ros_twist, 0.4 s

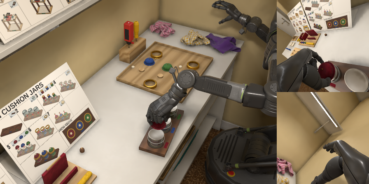R 410 -321 183, 89 -22 -41, 43 9 90, 96, tips 15 -12 123, 21 106 124, 4 106 125, -13 107 122, -28 104 102. L 383 623 130, 0 0 -100, -71 -71 0, 30, tips 16 -16 124, 15 -78 125, 6 -44 66, -10 -41 59, -22 -41 54. Base. Camera 43 1491 1025, 34 -70 -63, -90 -44 0

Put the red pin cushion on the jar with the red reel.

right_twist: {linear: {x: 0.000, y: 0.000, z: 0.000}, angular: {x: 0.00, y: 0.00, z: 0.00}}
right_gripper: {position: 0.096}
right_thumb: {thumb_x: 0.000, thumb_y: 0.000, thumb_z: 0.000}
right_index: {index_x: 0.000, index_y: 0.000, index_z: 0.000}
right_middle: {middle_x: 0.000, middle_y: 0.000, middle_z: 0.000}
right_ring: {ring_x: 0.000, ring_y: 0.000, ring_z: 0.000}
right_little: {little_x: 0.000, little_y: 0.000, little_z: 0.000}
left_twist: {linear: {x: -0.005, y: 0.032, z: 0.001}, angular: {x: 0.00, y: 0.00, z: 0.00}}
left_gripper: {position: 0.015}
left_thumb: {thumb_x: 0.000, thumb_y: 0.000, thumb_z: 0.000}
left_index: {index_x: 0.000, index_y: 0.000, index_z: 0.000}
left_middle: {middle_x: 0.000, middle_y: 0.000, middle_z: 0.000}
left_ring: {ring_x: 0.000, ring_y: 0.000, ring_z: 0.000}
left_little: {little_x: 0.000, little_y: 0.000, little_z: 0.000}
cmd_vel: {linear: {x: 0.000, y: 0.000}, angular: {z: 0.000}}
